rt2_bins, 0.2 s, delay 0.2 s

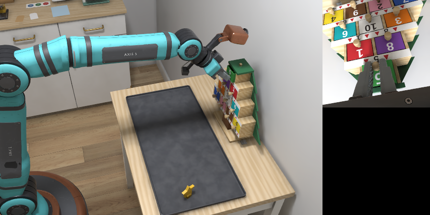R 895 93 279, 70 6 -72, -8 100 0, 12. Camera 487 -849 1050, 13 72 -68, 98 -18 -1

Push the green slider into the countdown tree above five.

0 127 128 128 128 128 128 199
